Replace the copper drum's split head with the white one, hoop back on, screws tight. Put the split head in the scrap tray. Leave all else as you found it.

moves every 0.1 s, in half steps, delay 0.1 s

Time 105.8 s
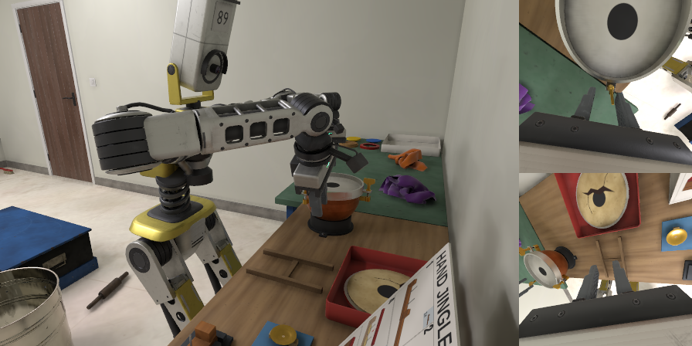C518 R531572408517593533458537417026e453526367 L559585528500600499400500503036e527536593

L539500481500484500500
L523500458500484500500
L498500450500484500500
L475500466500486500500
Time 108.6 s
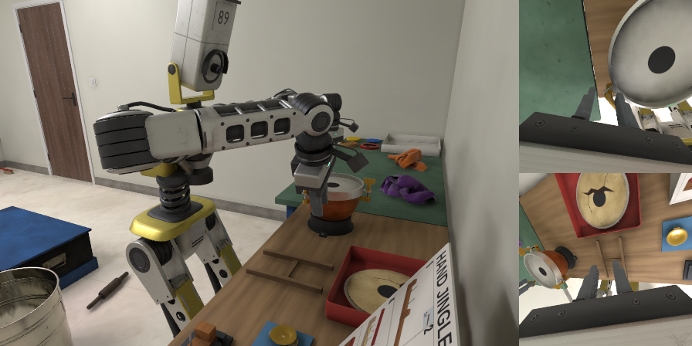C518 R531572408517593533458537417026e453526367 L558586528500600499429500429036e527537594

L521502535501486502500
L542502510500484500500
L546502483500484500500
L529500463502484499500e534468472
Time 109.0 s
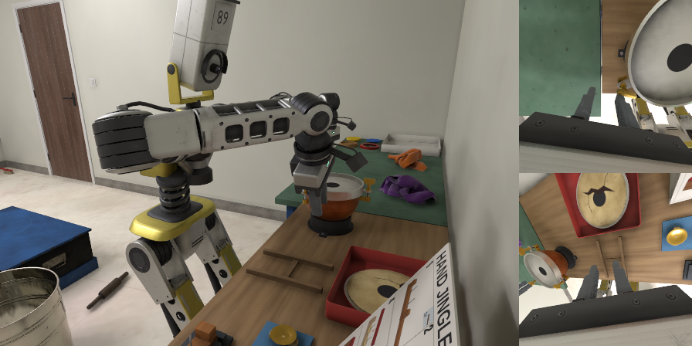C518 R531572408517593533458537417026e453526367 L560586535499600500438499421037e523539597

L503500456500486500494
L471498467499484498500
L451500481500486500500
L461500493500492500500
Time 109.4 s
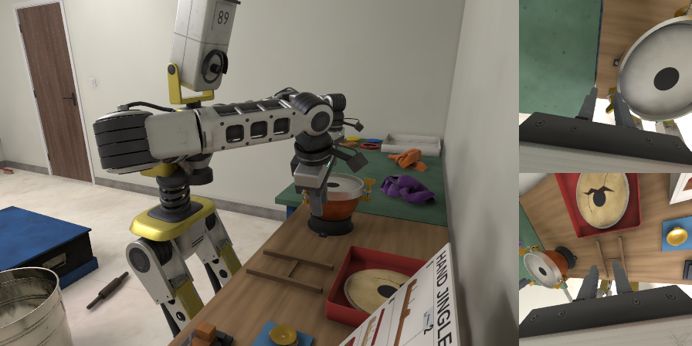C518 R531572408517593533458537417026e454526367 L561586528500600500448500415029e529535592

L480500498
hold
hold
hold
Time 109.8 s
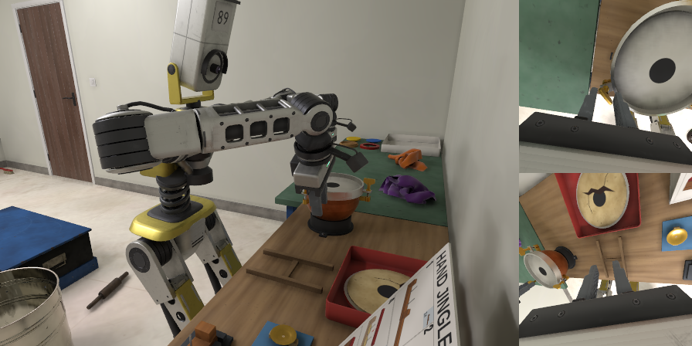C518 R531572408517593533458537417026e453526367 L556586527500600500451500413030e528535593

hold
L500500500500500500470
hold
hold
hold
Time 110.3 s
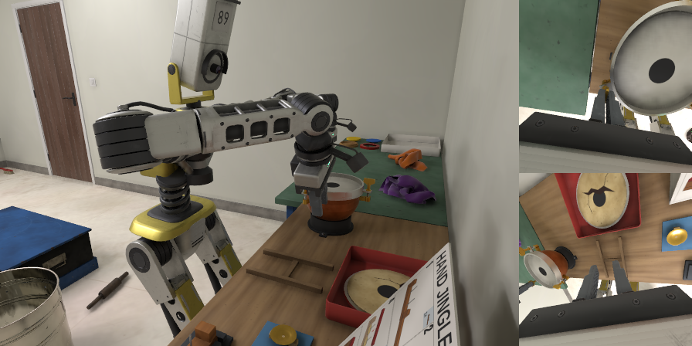C518 R531572408517593533458537417026e454526367 L556586527500600500451500413004e528535593

L500500503500524500500
L500500503500566500500
L500500503500596500500
L500500503500606500500
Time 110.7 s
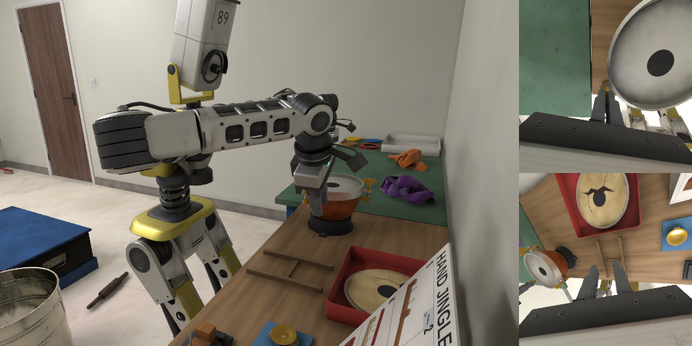C518 R531572408517593533458537417026e453526367 L556586527500600500433500426004e528536593

L500500503500608500500e500496497
L503500503500608500500
L503500503502596499500
L503500503502574499500
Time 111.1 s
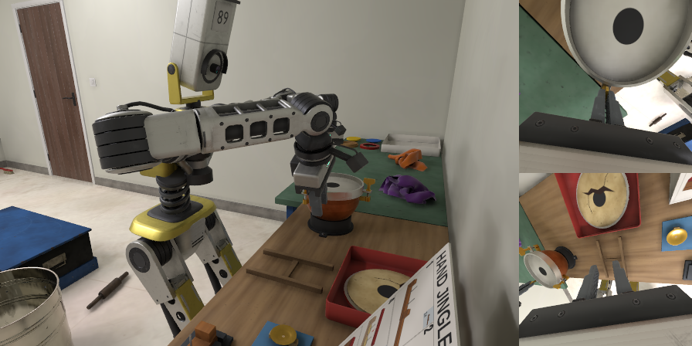C518 R531572408517593533458537417026e454526367 L556586526499600500400499495004e528536593

L504500505500558500500
L504500505500554500500
L504500505500546497500
L505500503500534497500
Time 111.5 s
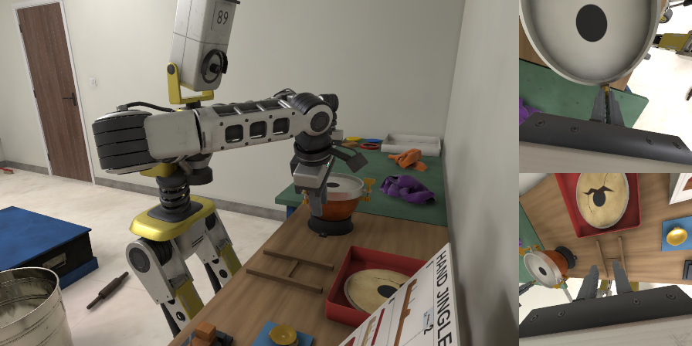C518 R531572408517593533458537417026e453526367 L556586527499600500408499540005e528536593

L504500502502524499500
L504500502502520499500
L504500502500520500500
L504500502500522500500
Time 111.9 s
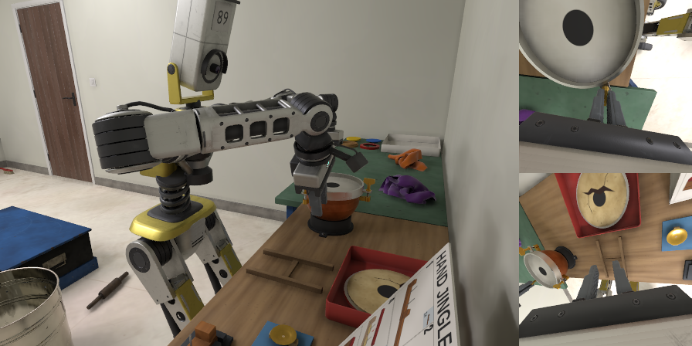C518 R531572408517593533458537417026e454526367 L556586527499600500416500555007e528536593

L504500502502522499500
L504500502500522497500
L504500502500522497500
L504500502500522500500
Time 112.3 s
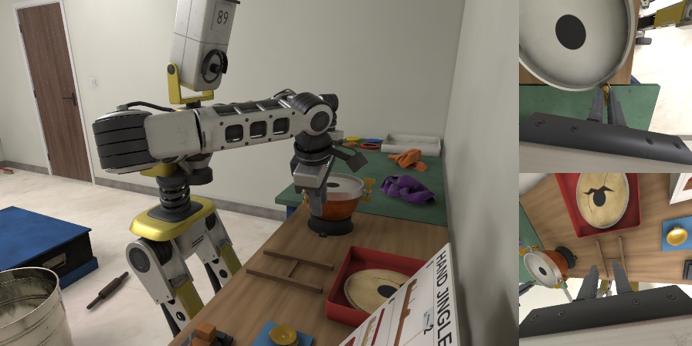C518 R531572408517593533458537417026e454526367 L556586527499600500424500565009e528536593

L504500502500522500500
L504500502500522497500
L504500502500518497500
hold
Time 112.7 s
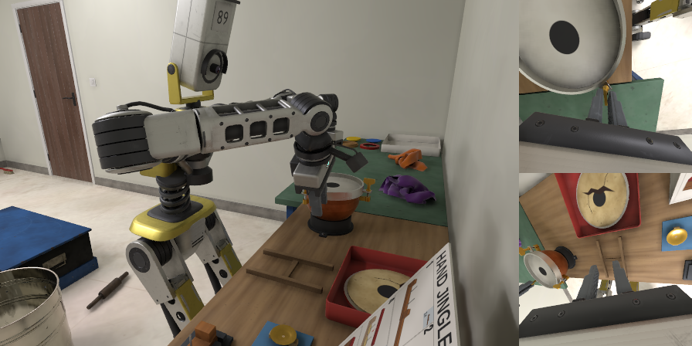C518 R531572408517593533458537417026e453526367 L556586527499600500432500573010e528537593

hold
L500500500500500500500
hold
hold
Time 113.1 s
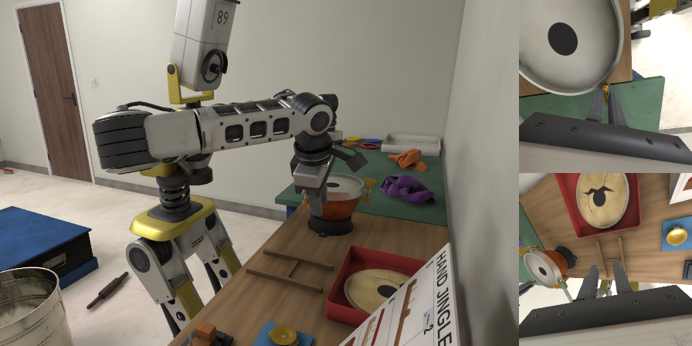C518 R531572408517593533458537417026e454526367 L556586527499600500433500574011e528537593

hold
L503500500500502500516
L504500502502500499500
L503500500502498499500
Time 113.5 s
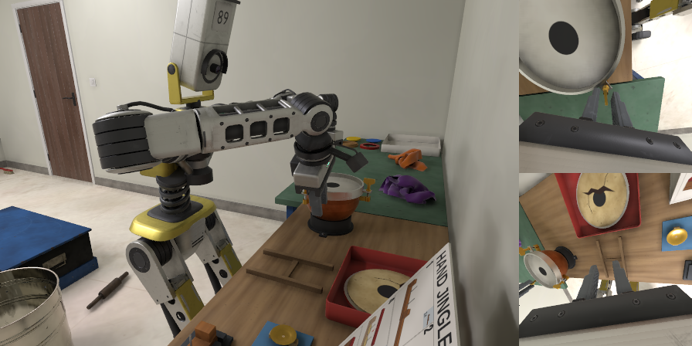C518 R531572408517593533458537417026e454526367 L556586527500600500433500574026e528537593

L500496500500494500500
L502472496500492500500
L508452488500484500500
L525462461500450500500
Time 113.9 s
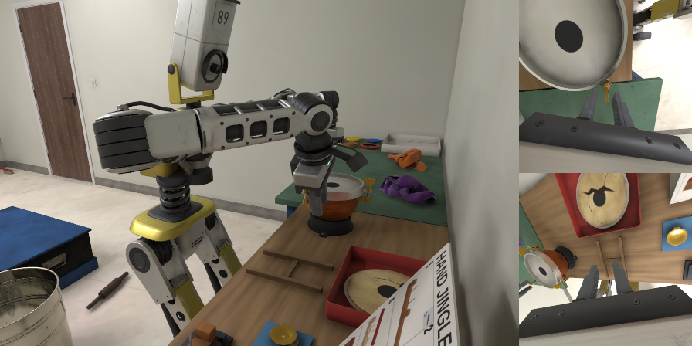C518 R531572408517593533458537417026e454526367 L557582526500600500429500570026e528536592

L542484434500416500500
L552496421500400500500e555456429
L553498420500394500505e548458427
L550498423499394498500e543466423
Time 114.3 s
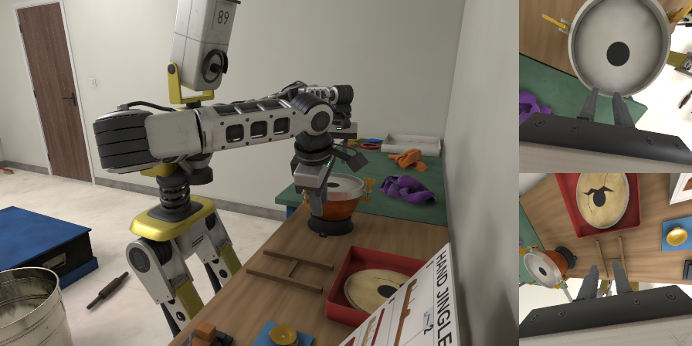C518 R531572408517593533458537417026e454526367 L566578512500600501401500515027e538528581

L550502423499394498506e539474421
L551502424499394498500e533478421
L548504427500398500505e528482420
L542510434500408500500e523490427
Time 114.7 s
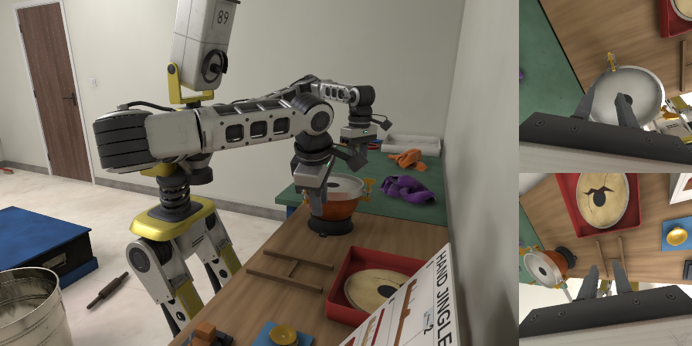C518 R531572408517593533458537417026e454526367 L577578496500600500420500440043e546522563

L535520445499424498500e517498439
L521532469499456498500
L508540491499484498500
L501528502
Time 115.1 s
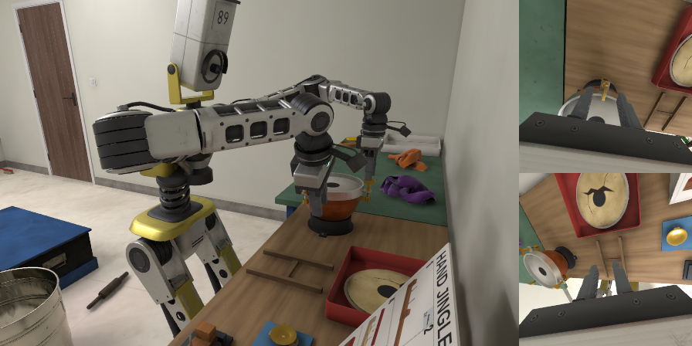C518 R531572408517593533458537417026e454526367 L583584486499600500455500411043e550521550

hold
hold
hold
hold
L500500500500500500460
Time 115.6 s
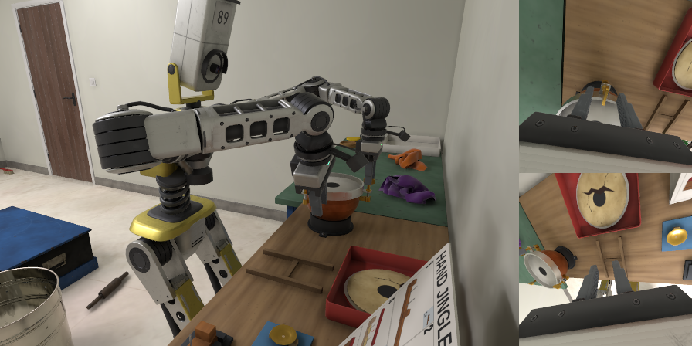C518 R531572408517593533458537417026e454526367 L583586486500600500455500411043e551523551

L501498502500500500460
L501498502500500500475
hold
L503500500500524500500
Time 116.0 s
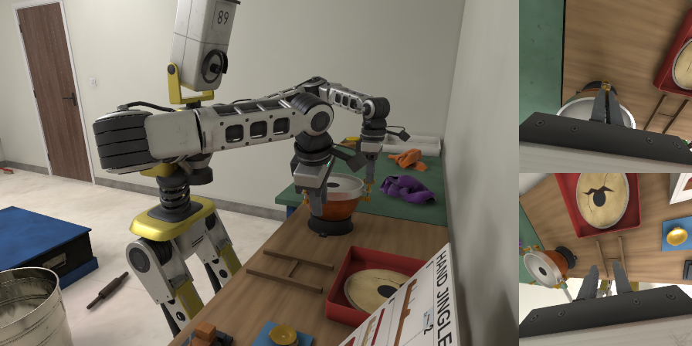C518 R531572408517593533458537417026e453526367 L583586486500600500455500411004e551523551

L503500500500566500500
L503500500500596500500
L501500502500606500500
L501500502500608500500e501504502
